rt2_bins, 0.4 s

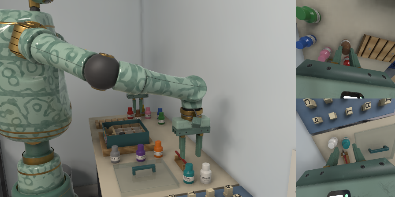R 517 -415 907, -1 -1 -100, -100 0 1, 42. L 492 253 868, 0 0 -100, -100 0 0, 22. Base. Camera 181 -1192 1299, 24 94 -24, 97 -25 -2

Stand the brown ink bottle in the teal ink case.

0 128 128 128 128 128 128 158 119 109 185 128 128 128 215 128 128 128
